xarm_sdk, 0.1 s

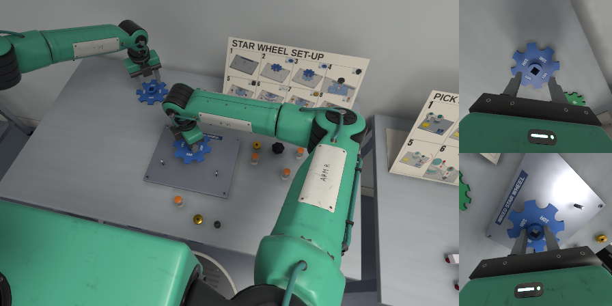R 513 6 83, 0 -1 -100, -70 -72 1, 35. L 746 238 55, 0 0 -100, 65 -76 0, 58. Base. Camera 116 -201 825, 46 10 -88, 22 -98 1
right.set_servo_cartesian([512.5, 5.5, 83.2, 179.6, -0.7, -44.3])
right.set_gripper_position(271)
left.set_servo_cartesian([746.4, 237.6, 55.3, 180.0, 0.0, 40.5])
left.set_gripper_position(445)
base.move(0.0, 0.0, 0.0)

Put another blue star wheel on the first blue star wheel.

right.set_servo_cartesian([512.5, 5.4, 71.3, 179.8, -0.7, -44.3])
right.set_gripper_position(0)
left.set_servo_cartesian([746.5, 237.9, 55.2, 180.0, 0.1, 40.5])
base.move(0.2, 0.3, 0.0)
